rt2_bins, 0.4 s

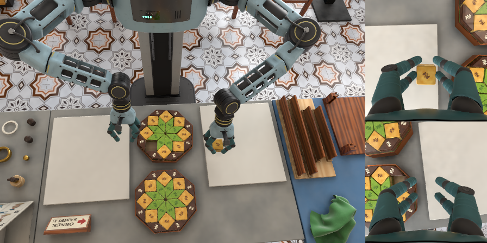R 451 -150 868, 39 -4 -92, -10 -99 -1, 35, tips 19 -26 131, 19 26 131, -19 26 131, -19 -26 131. L 512 193 851, 39 0 -92, -3 -100 -1, 19, tips 19 20 129, 19 -16 128, -19 -27 131, -19 27 131. Base. Camera 823 -18 1808, -40 8 -91, 7 100 6

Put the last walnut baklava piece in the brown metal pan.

0 117 94 146 129 127 130 173 128 128 128 128 128 128 128 128 128 128 128 128 121 51 127 127 127 121 212 128 128 128 128 128 128 128 128 128 128 128 128 128 128 128
